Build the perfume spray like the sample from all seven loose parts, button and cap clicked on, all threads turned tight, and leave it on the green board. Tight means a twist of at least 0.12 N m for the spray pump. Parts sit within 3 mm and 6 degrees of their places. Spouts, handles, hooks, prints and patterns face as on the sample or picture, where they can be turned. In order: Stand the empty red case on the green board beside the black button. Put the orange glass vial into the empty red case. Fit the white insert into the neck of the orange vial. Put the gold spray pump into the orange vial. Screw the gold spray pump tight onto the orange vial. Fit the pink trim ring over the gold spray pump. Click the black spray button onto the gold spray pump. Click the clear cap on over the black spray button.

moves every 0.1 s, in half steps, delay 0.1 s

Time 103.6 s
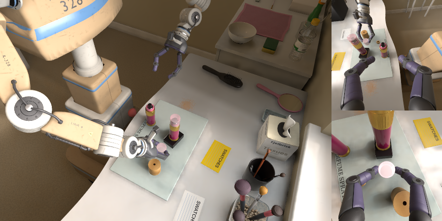C553 R498695355546579541566500425032t500476645i500524646e419609329 L499658418455562435418500557055t500536646i500464646e510613513

R490412527
R481418552
R474424574
R470424588 L499496503
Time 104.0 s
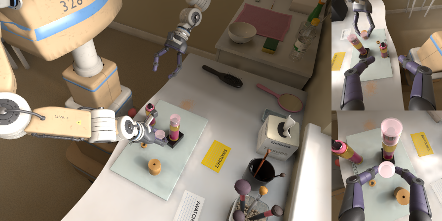C553 R495679364546579540566500425032t500476645i500524646e413603322 L499658418455562435418500557055t500536646i500464646e510613513

R470432594
R469440597
R465452600500498500500e520500508
R469470592e526506515
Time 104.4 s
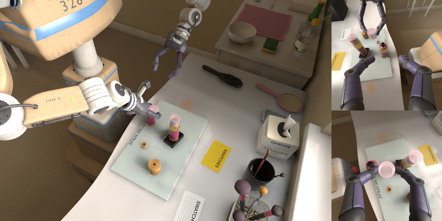C553 R489667383546579540566500425032t500476645i500524646e413603322 L499658418455562435418500557055t500536646i500464646e510613513

R479498564e518514517
R488518533e505518515
R493518511e499512509
Re501504502
